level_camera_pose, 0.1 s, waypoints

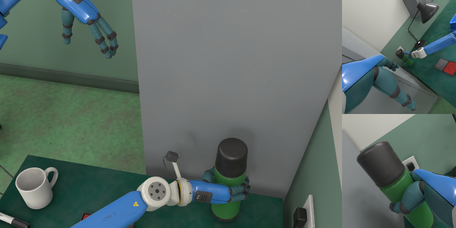R 158 761 542, 58 31 76, 79 0 -61, 51, tips 13 17 123, 22 82 124, 5 84 125. L -191 475 696, 0 100 1, -90 0 43, 96, tips 15 12 123, 21 -106 124, 4 -106 125. Camera 909, 0 71 71, 100 0 0
R539690385558531576579500439051t500500500i500500500m500500500 L452619424500600501410500543096t500500500i500500500m500500500

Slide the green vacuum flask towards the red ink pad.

R531690387554531578582500443037t508550479i498470494m500477494 L451621420500600500414500551096
